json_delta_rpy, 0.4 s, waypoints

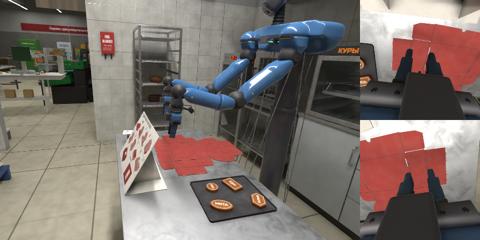R 676 -187 997, 9 11 -99, 2 -99 -11, 30. L 703 224 1005, 11 -10 -99, 3 -99 10, 30. Base. Camera 890 1221 1398, -21 -93 -30, -98 21 4

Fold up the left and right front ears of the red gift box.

{"right": {"position": {"x": 39.7, "y": 7.6, "z": 8.0}, "rotation": {"roll": 0.0, "pitch": -0.5, "yaw": -0.1}}, "left": {"position": {"x": 0.3, "y": 0.1, "z": -0.6}}, "base": {"forward": 0.0, "left": -0.1, "turn_left": 0.0}}
